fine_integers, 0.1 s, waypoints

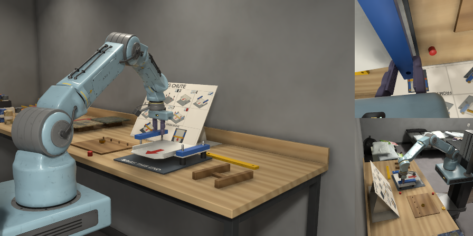R 661 246 85, 1 1 -100, -5 100 1, 29. Base. Camera -348 -861 379, 71 69 -16, 70 -71 1
66123,24641,8549,-826,31298,109,2885,0,0,0

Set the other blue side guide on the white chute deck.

66133,24652,6007,-975,31363,200,37,0,25,0
